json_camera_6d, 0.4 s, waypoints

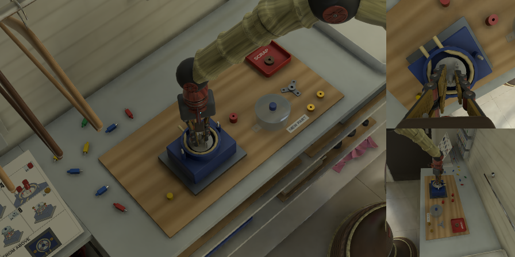R 20 20 1694, 7 54 84, 99 -17 2, 15. Camera 1563, -7 -54 -84
{"arm": {"position": [0.020, 0.020, 1.694], "rotation": [-0.150, -0.826, 0.543, 0.986, -0.166, 0.021], "gripper": 0.015}}

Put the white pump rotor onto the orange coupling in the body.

{"arm": {"position": [0.019, 0.019, 1.694], "rotation": [-0.150, -0.827, 0.542, 0.986, -0.166, 0.020], "gripper": 0.027}}
